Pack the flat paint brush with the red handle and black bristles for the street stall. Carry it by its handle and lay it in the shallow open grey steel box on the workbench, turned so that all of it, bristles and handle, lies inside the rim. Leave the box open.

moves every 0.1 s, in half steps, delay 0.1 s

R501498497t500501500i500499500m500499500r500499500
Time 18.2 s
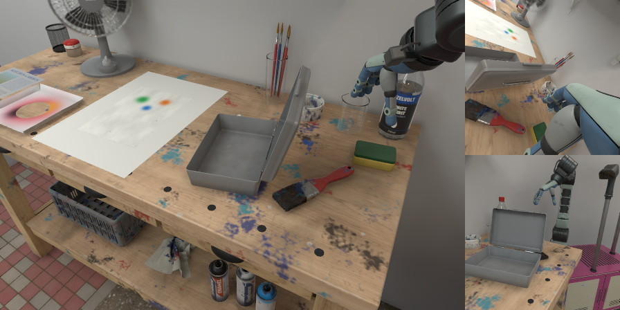C537 R558573384500600500472500596081t513490603i518589604m503590605r489590602l476588586e669533336

R501504502t500509501i500491501m500491500r500491500l500493504
R499514509t500512501i500486501m500488500r500488500l500491504
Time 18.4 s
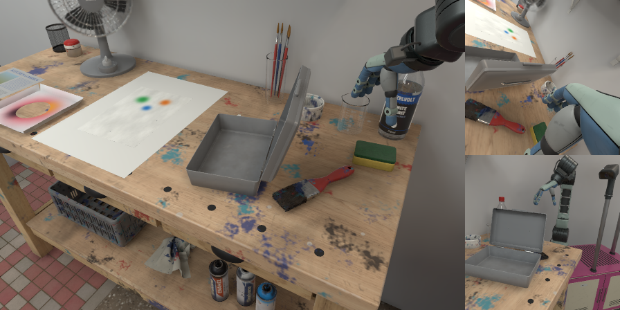C537 R558573385500600500472500596081t513493604i518585605m503587605r489587602l476586587e669533336

R499532520501496502500t500514501i500487501m500488500r500489500l501491504
R500552528499490503500t500511500i500490500m500488500r500489500l501492503
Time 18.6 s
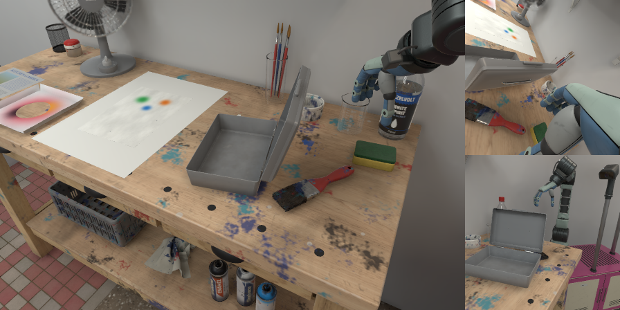C537 R557575386499600500472500596066t513500605i518577606m503580605r490580602l476580590e669533336

R499568537498484505500t500507500i500498500m500498500r500494500
R497580544496480508500t501521497i500489499m500494499r500495500l500495501
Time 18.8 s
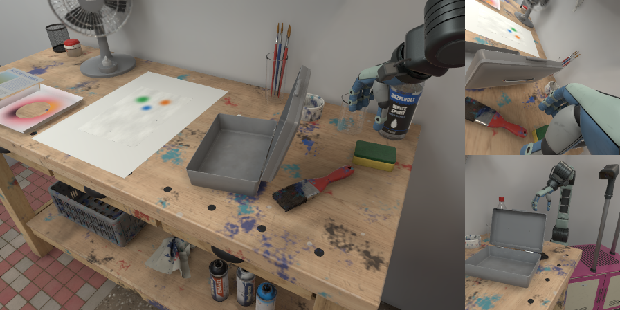C537 R557582390498600499467500595053t513507605i518571606m503573605r490573602l477576591e669533337

R498586546496476508500t500504500i500498500m500498500
R499586543497474510500t501517497i500490499m500492499
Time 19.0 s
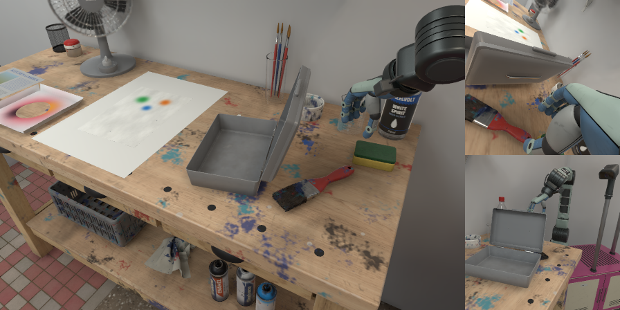C537 R557594396495600497457500590038t513518604i518566605m503570605r490571602l477572592e669533337

R500588540497476510500t500491501i500503500m500499500
R501582536496480508500i500504500
